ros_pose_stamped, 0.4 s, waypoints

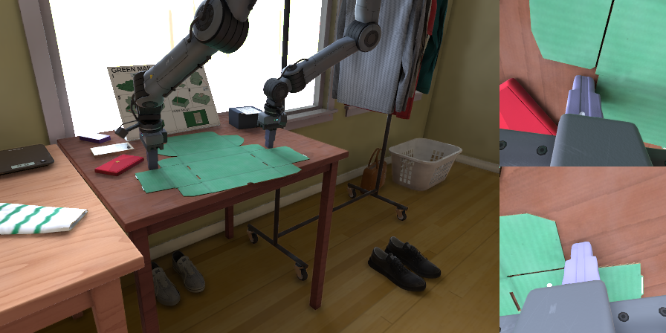R 295 -101 14, 13 -6 -99, -45 -89 0, 0. L 491 288 13, 12 -6 -99, -88 46 -14, 0. Base. Camera -309 947 429, 51 -77 -39, -83 -55 1
right_pose: {position: {x: 0.2952, y: -0.1010, z: 0.0139}, orientation: {x: 0.970, y: -0.233, z: 0.069, w: 0.016}}
right_gripper: {position: 0.0000}
left_pose: {position: {x: 0.4905, y: 0.2879, z: 0.0132}, orientation: {x: -0.518, y: 0.852, z: -0.059, w: 0.037}}
left_gripper: {position: 0.0000}
base: {forward: 0.0000, left: 0.0000, turn_left: 0.000}

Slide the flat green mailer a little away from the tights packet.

right_pose: {position: {x: 0.2582, y: -0.0825, z: 0.0130}, orientation: {x: 0.970, y: -0.232, z: 0.070, w: 0.015}}
right_gripper: {position: 0.0005}
left_pose: {position: {x: 0.4524, y: 0.3069, z: 0.0122}, orientation: {x: -0.519, y: 0.852, z: -0.058, w: 0.037}}
base: {forward: -0.0003, left: 0.0000, turn_left: 0.000}
